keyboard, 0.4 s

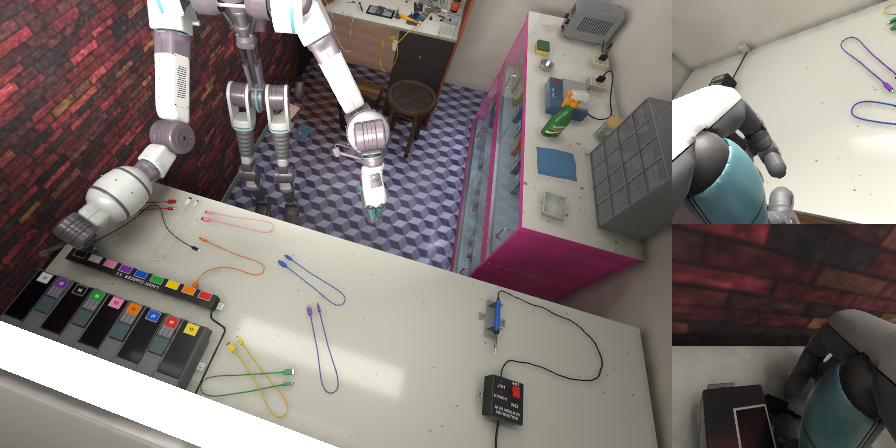R -823 1104 531, -9 99 -7, -61 1 80, 8, tips 25 38 133, 26 78 135, 9 54 93. L 145 901 570, 1 100 0, -30 1 95, 2, tips 24 -42 133, 27 -75 135, 9 -54 93. Base. Camera 1102, 4 86 50, 100 -5 0

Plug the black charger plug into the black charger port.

R> f1 x7 thumb -2 5 -1 index 0 -5 0
